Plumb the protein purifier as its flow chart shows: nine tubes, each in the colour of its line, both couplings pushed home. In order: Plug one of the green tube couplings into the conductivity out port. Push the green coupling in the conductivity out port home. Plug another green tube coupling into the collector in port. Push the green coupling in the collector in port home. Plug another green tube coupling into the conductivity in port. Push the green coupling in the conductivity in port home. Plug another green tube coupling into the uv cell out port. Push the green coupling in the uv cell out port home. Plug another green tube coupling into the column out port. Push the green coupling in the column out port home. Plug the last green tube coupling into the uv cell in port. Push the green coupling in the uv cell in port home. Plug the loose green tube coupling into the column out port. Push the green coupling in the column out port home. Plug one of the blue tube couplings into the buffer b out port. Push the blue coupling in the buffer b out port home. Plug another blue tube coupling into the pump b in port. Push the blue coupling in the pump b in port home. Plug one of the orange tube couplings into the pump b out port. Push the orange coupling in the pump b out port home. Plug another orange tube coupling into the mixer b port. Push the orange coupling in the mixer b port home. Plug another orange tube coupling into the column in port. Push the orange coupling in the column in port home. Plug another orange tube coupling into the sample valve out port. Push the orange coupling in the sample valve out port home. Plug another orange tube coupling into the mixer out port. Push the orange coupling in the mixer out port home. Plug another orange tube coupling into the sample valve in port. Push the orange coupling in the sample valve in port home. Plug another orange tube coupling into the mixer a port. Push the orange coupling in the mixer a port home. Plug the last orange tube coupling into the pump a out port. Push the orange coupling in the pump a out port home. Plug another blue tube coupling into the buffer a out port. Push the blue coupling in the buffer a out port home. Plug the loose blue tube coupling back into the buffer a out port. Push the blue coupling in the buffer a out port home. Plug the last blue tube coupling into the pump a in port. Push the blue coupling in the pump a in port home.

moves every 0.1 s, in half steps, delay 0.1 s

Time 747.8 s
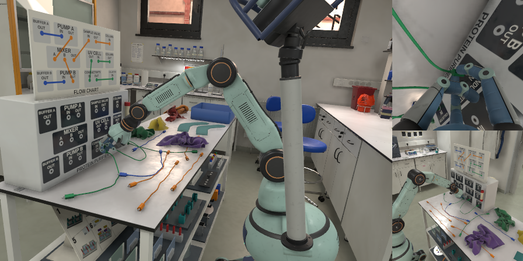C515 R412598508438576517427435521018t500529603i511499642m488500642e526509481

R494498503496502479500
R491498503493502476500
R493498501493502476500
R494498503494504475500
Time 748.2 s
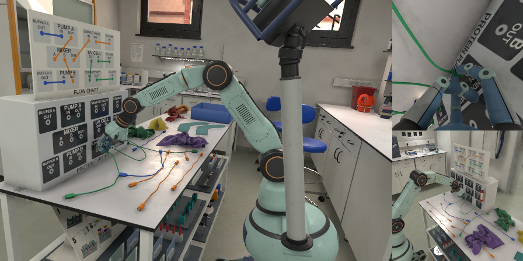C515 R411598509449585515419447524018t500528603i511499642m488500642e522512482

R494498503494504477500
R496500501496502484500
hold
hold
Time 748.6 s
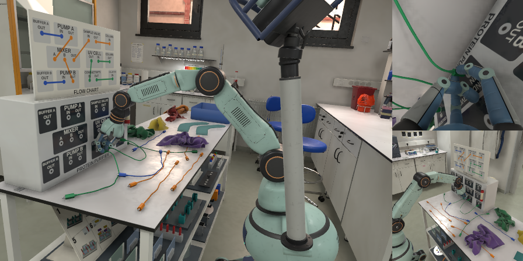C515 R411598509462592513413460528018t500529603i511499642m488500642e517517483

hold
hold
hold
R500500500499502501500
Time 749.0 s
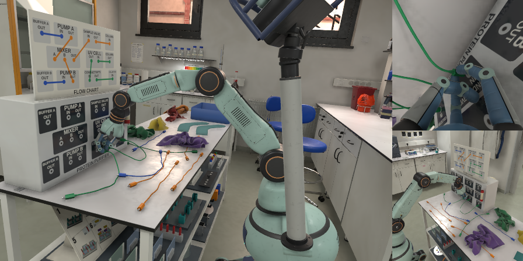C515 R411598509462592513413460528018t500529603i511499642m488500642e516518483

R489500503
R479500507
R474500508
R479496507
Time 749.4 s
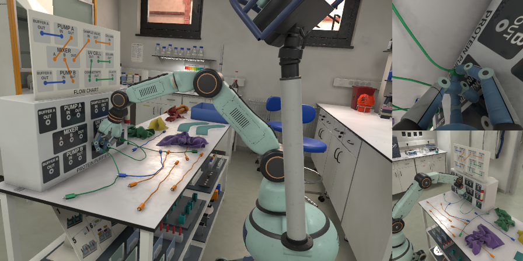C515 R408598510462592512413460529018t500528603i511497642m489499642e515519484

R482496504
R483496506t500500497
Rt500499493
R489498503
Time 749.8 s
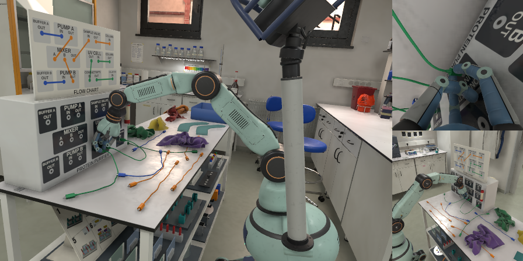C515 R407598510461591513413459528018t500526601i511493640m488495641e513522484

R497498500t500500491
R506498497t500500492
R509498497t500502504
R504498499
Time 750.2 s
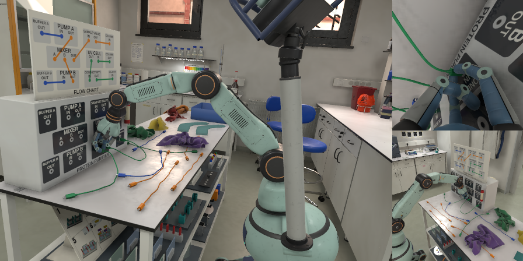C515 R407598510461591513413459529017t500527593i511495641m488498642e514520484

hold
hold
Rt500500503i501503500m499503499
Ri510506499m490506499
Rm490506498
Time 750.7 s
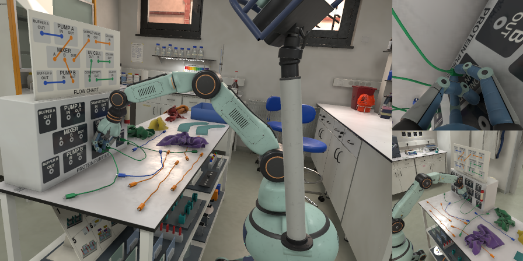C515 R407598510461591513413459529019t500528600i512496641m487499641e514520484

Rt500500502i511507499m488507500
Rt500500501i505507504m496506504
Ri499506506m503504505
Ri495504504m506502504
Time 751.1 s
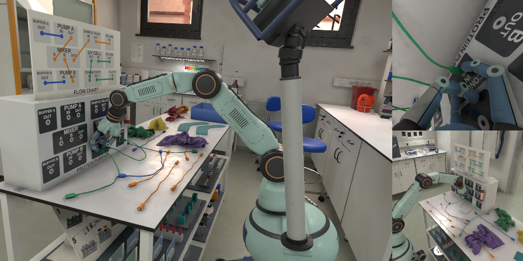C515 R407598510461591513413459529034t500528602i522506643m477507643e514520484

Ri493504503m505501502
Ri491505502
Ri492506503
Ri494507502
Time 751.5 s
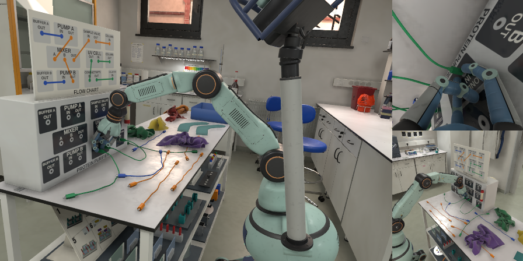C515 R408598510461591512413459528027t500528602i514509647m483509646e514520484

Ri498506500
Ri503506498
R499496501t500488521i504499498m502500501
R504474499t500452543i510503499m497503501
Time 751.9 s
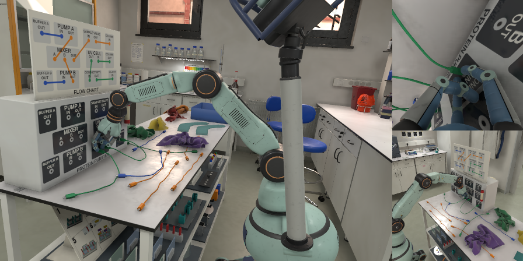C515 R408598510461591512413459528026t500528603i512509646m483509646e514520484

R513452496t500452538i511504500
R520456494499502501500i507503500
R520472494499504507500i502501501m498501500
R523482494496512516500t500496501i499500501
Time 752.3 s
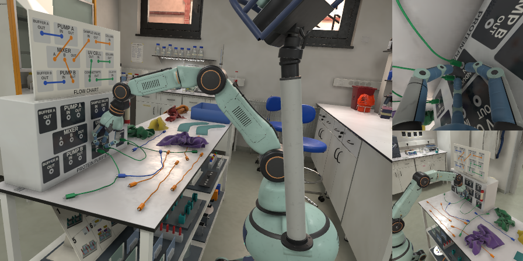C515 R411590509460591512414458529030t500480645i522512646m480512647e518516483

R525482494491520525500t500498501
R527480493488524534500t500498501
R525484494487524535500
R525486494484526538500
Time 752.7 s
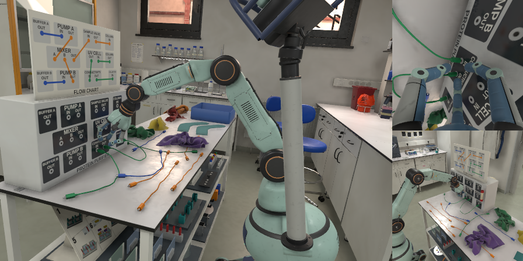C515 R415586508444582514429444544032t500476647i521512647m479512647e528507481

R524490496483530542500
R514502497481530544500
R501516499477530545500
R489526503474528551500
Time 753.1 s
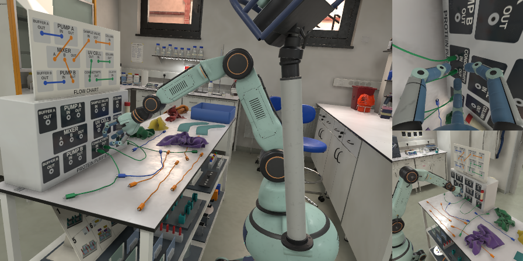C515 R419584507424563518461435565032t500476647i521512647m479512647e538501479

R480530503473526552500
R477534503471524554500
R476538504473522552500
R477544506479516541500
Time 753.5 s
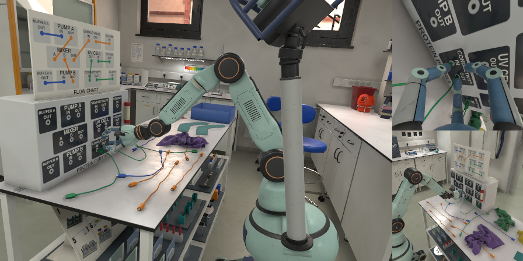C515 R414590508409535524499443582032t500476647i521512647m479512647e531505480

R482544504486510525500
R486538503
R493528501499502501500
R497514500
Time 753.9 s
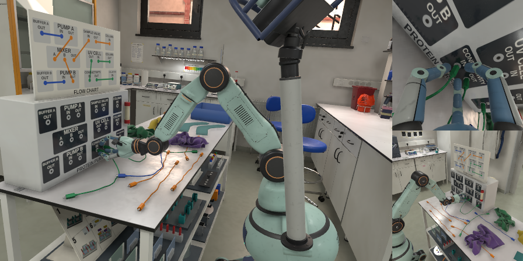C515 R410599509407523527513452587032t500476647i521512647m479512647e519515482

hold
hold
R500502500
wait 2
R499502501t500506500i495498500m505497500
R496502501501498501500
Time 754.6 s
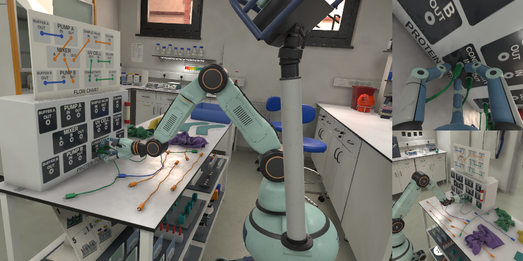C515 R410600509407524527513452587032t500476647i521512647m479512647e519515482

Rt500506500i495497500m505497500
Rt500506500i495497500m505497500
Rt500505500i496497500m505497500
Rt500506500i495497500m505497500
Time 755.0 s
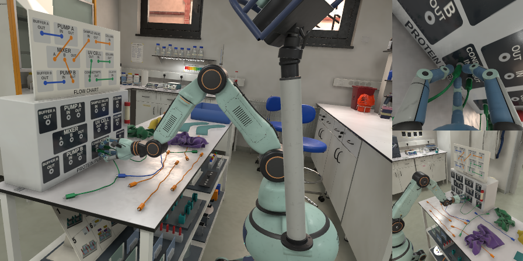C515 R410600509406523527513452587018t500484647i515509647m485509647e518516483

R499500501t500500499i495497500m505497500
Rt500499499i495497499m501500499
Rt500509496i491495495m510494494
R497500500t500523488i476486482m526485481
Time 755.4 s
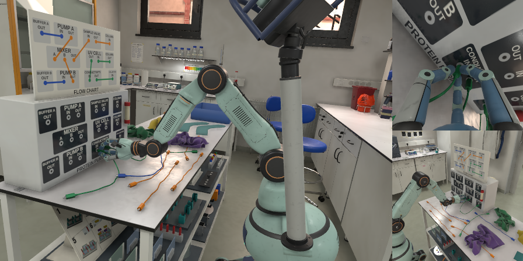C515 R410600510406523527513451587012t500485647i511506647m488507648e518516483

Rt500530481i468482471m534480470
R496500501t500528482
R494502503
R490500504t500528481i468481471m535480469
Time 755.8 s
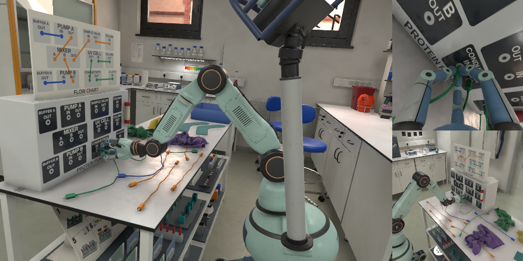C515 R409600510406523527513451586007t500489646i509506645m489506646e518516483

R486500506t500531477i465479465m538478463
R482502507t500534474i462478461m541477458
R477502508t500535473i461477458m542476455
R476502507t500535473
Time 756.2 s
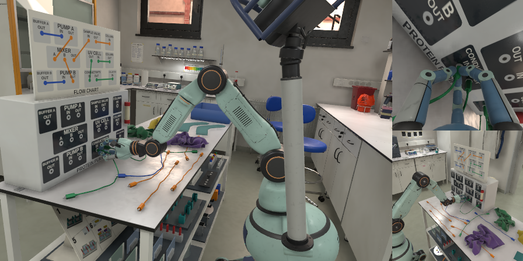C515 R408600510406523526513451587006t500489645i509506645m489506646e517517483

R482504507
hold
hold
hold
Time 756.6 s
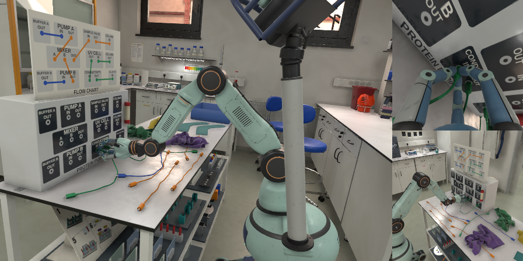C515 R407600510406523527513451586006t500489645i509506645m490506646e517517483

R490502504
R497502503
R501502501
R503502500
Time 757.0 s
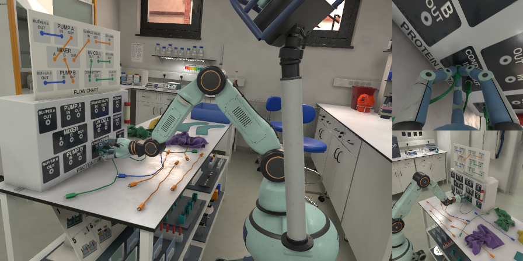C515 R408600510406523527513451586006t500489645i509506645m490506646e517517483

hold
hold
Rt500520489i476486483m525485482
Rt500499500i499500500m501500500
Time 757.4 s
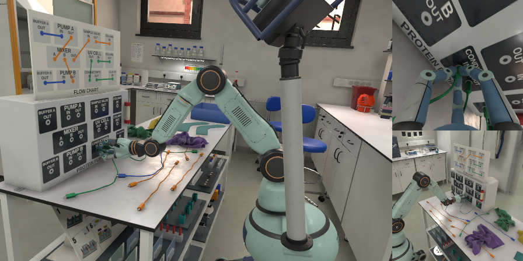C515 R408600510406523527513451586007t500489646i509506646m490507646e517516483

R501500501t500498500i501501500m498501500
R501500501t500496499i503502499m497502499
Rt500490499i509505499m491505499
Rt500489500i510506500m491505500
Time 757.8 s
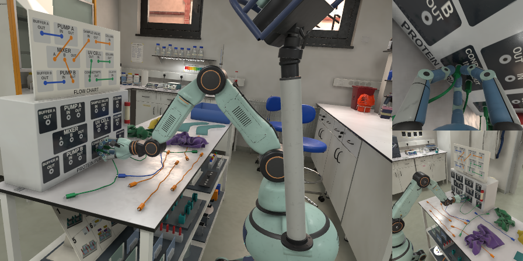C515 R408600510406523527513452587017t500483645i514508645m486509646e518516483

R500500500t500493501i508504501m494503501
Ri503502501
R510490496
R527470490
